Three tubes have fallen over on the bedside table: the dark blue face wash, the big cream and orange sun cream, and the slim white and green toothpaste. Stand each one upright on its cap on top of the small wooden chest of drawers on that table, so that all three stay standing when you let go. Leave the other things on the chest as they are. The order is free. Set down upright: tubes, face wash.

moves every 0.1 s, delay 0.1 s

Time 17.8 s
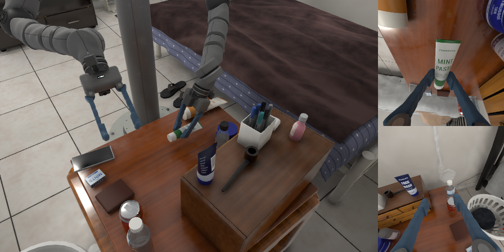C546 R458625365541553426413500451068e361596459 L492685423461587469561499421032e529600521

hold
hold
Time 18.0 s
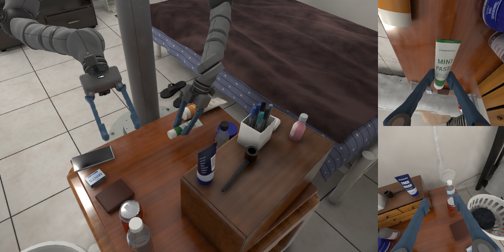C546 R458625365541554426413500451068e361596459 L492683423461587469561500421032e531600522

hold
hold
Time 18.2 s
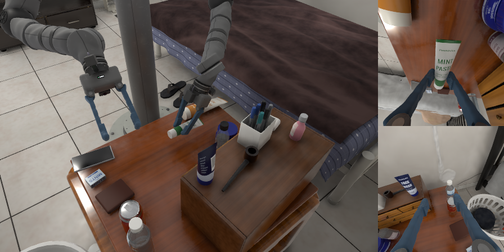C546 R458625365541554426413500451068e361596459 L492682423460587470561500421032e531599522

L500489500500500499500
L500477500499502497500
L502463499497508490500
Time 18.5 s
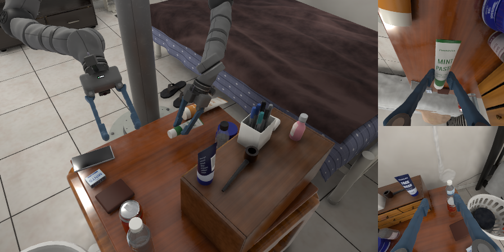C546 R458625365541554426413500451068e361596459 L492682423460587470561500421032e531599522

L504455497495515482500
L507452492492521473500
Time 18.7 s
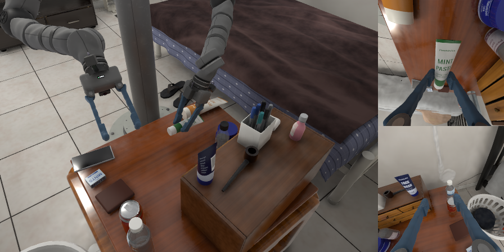C546 R458625365541554426413500451068e361596459 L493677423463588469559497419032e534599522

L511453488491526467500
L515456483490528464500
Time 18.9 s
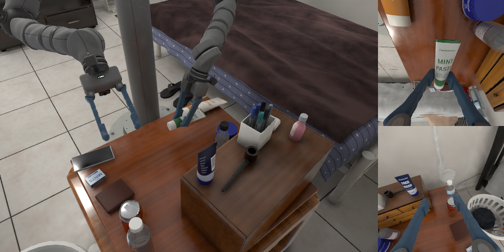C546 R458625365541554426413500451068e361596459 L493669422471591469550487414032e537596521

L519458478489530462500
L521461474489530462500
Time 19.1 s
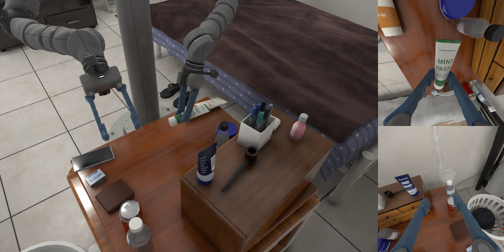C546 R458625365541554426413500451068e361596459 L495662420484593468532474409032e539593518

L523463471489530462500
L525467468489529462500
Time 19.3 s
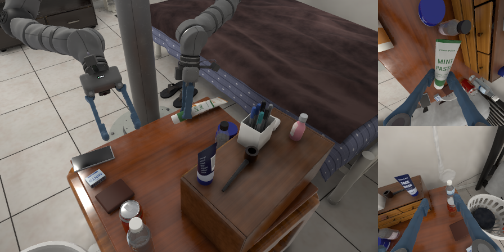C546 R458625365541554426413500451068e361596459 L499656416497593463511464407032e539589514

L527469466489529462500
L527472465489529462500
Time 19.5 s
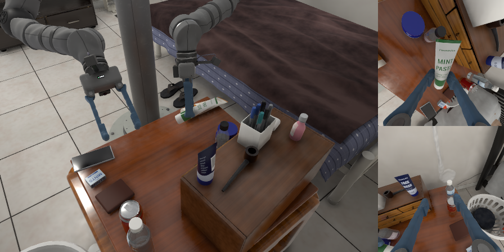C546 R458625365541554426413500451068e361596459 L502651412510590457488458410032e539586511

L527473463489530462500
L526475462489530462500
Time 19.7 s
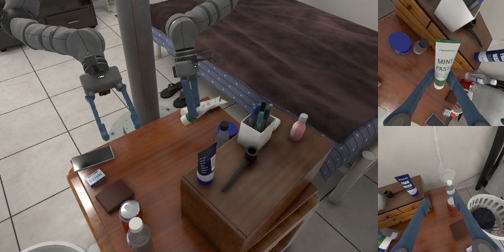C546 R458625365541554426413500451068e361596459 L507646406520584449465458416032e540582508

L526476461489530462500
L525478460488530462500
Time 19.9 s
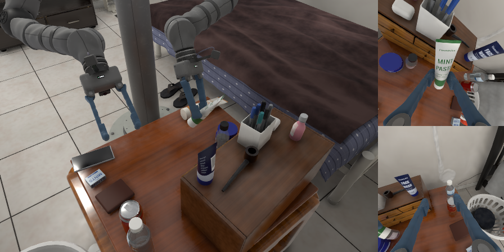C546 R458625365541554426413500451068e361596459 L511642400528575440444463426032e541579506

L524481458488530463500
L524485451489528465500
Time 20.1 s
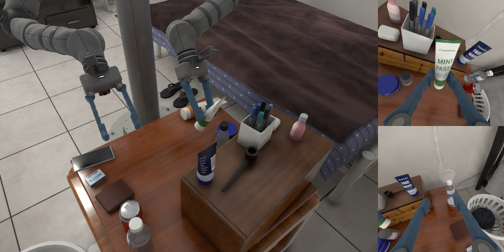C546 R458625365541554426413500451068e361596459 L515638394532565431426472439032e542576505

L525491444490525468500e487482479
L523503443493518478500
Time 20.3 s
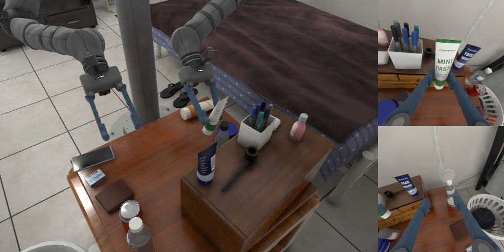C546 R458625365541554426413500451068e361596459 L519636387532554422413485453032e542574503

L520515448496511487500
L514522462
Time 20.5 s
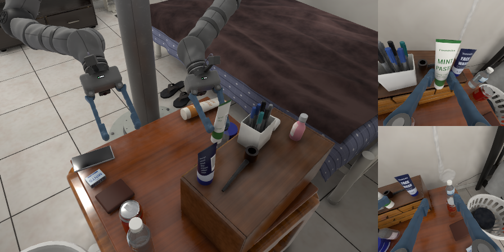C546 R458625365541554426413500451068e361597459 L522635377531545416407497464032e538571499

L508525478
L504523490
